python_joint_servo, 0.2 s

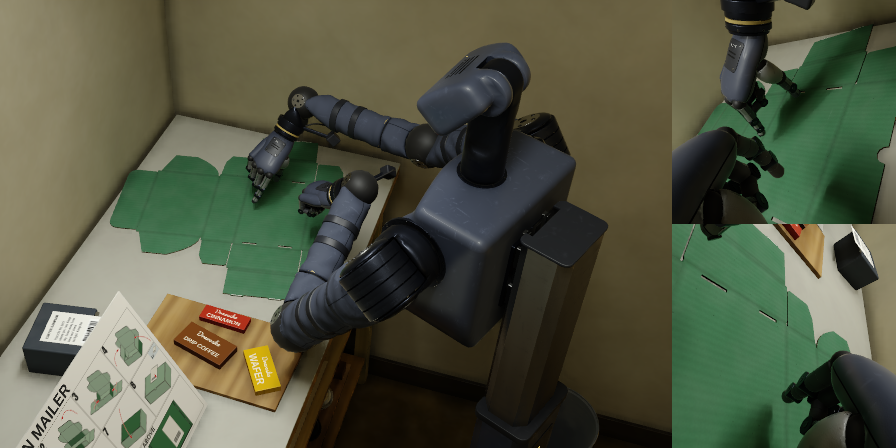R joints 53 14 -32 45 71 -78 -97, 662 -138 42, 25 4 -97, -16 99 0, 51, tips 15 1 126, 15 89 128, 6 44 74, -10 41 65, -21 39 59. L joints 34 0 -65 102 -6 -92 57, 467 -105 87, 12 -2 -99, -98 16 -12, 48, tips 15 -4 124, 15 -90 124, 6 -43 74, -10 -40 66, -21 -39 59. Torso joints 779. Base. Camera -499 1075 1486, 45 -58 -68, -76 -64 4
right.servo_j([0.924, 0.246, -0.555, 0.784, 1.236, -1.358, -1.694])
right.gripper.move(0.051)
right.move_thumb(0.015, 0.001, 0.126)
right.move_index(0.015, 0.089, 0.128)
right.move_middle(0.006, 0.044, 0.074)
right.move_ring(-0.010, 0.041, 0.065)
right.move_little(-0.021, 0.039, 0.059)
left.servo_j([0.587, 0.001, -1.135, 1.781, -0.112, -1.608, 0.995])
left.gripper.move(0.048)
left.move_thumb(0.015, -0.004, 0.124)
left.move_index(0.015, -0.090, 0.124)
left.move_middle(0.006, -0.043, 0.074)
left.move_ring(-0.010, -0.040, 0.066)
left.move_little(-0.021, -0.039, 0.059)
torso.move(0.779)
base.move(0.000, 0.000, 0.000)

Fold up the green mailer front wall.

right.servo_j([0.913, 0.230, -0.555, 0.729, 1.233, -1.319, -1.745])
right.gripper.move(0.055)
right.move_thumb(0.015, -0.001, 0.126)
right.move_index(0.015, 0.096, 0.126)
right.move_middle(0.006, 0.043, 0.074)
right.move_ring(-0.010, 0.041, 0.066)
left.servo_j([0.644, -0.045, -1.232, 1.652, -0.110, -1.572, 1.133])
left.gripper.move(0.040)
left.move_thumb(0.015, -0.010, 0.120)
left.move_index(0.015, -0.083, 0.121)
left.move_ring(-0.010, -0.040, 0.067)
left.move_little(-0.021, -0.039, 0.060)
